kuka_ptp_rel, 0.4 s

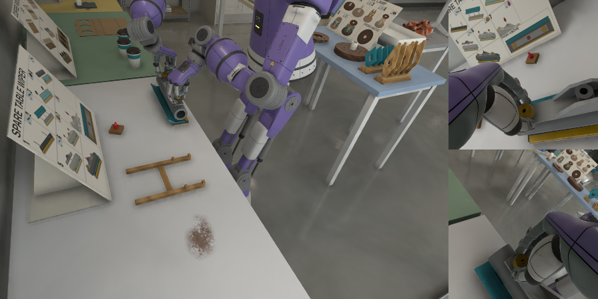R joints 74 34 -94 92 88 -102 -144, 324 -172 874, 0 0 -100, -91 -42 0, 21, tips 15 28 125, 24 63 125, 6 65 125, -10 40 66. L joints 38 21 -74 117 -7 -104 87, 327 11 873, 0 0 -100, -96 -28 0, 21, tips 15 -27 125, 24 -64 126, 6 -63 125, -10 -40 66. Torso joints 523. Base. Camera 615 851 1428, -39 -64 -66, -90 43 11

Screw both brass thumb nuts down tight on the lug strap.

R: PTP_REL {A1 -3.89, A2 5.34, A3 7.15, A4 -2.16, A5 7.98, A6 7.22, A7 17.60}
R: GRIP(3.7)
R: SET_thumb({thumb_x 0.5, thumb_y 7.7, thumb_z -2.2})
R: SET_index({index_x -0.4, index_y -3.0, index_z -0.5})
R: SET_middle({middle_x 0.0, middle_y -4.0, middle_z -0.9})
R: SET_ring({ring_x 0.0, ring_y -0.3, ring_z -4.1})
L: PTP_REL {A1 6.18, A2 10.94, A3 -4.49, A4 4.82, A5 9.78, A6 21.17, A7 -17.55}
L: GRIP(3.0)
L: SET_thumb({thumb_x 1.1, thumb_y -15.1, thumb_z -5.2})
L: SET_index({index_x -0.8, index_y 8.1, index_z -2.6})
L: SET_middle({middle_x 0.0, middle_y 4.8, middle_z -2.5})
L: SET_ring({ring_x 0.0, ring_y 0.1, ring_z -4.4})
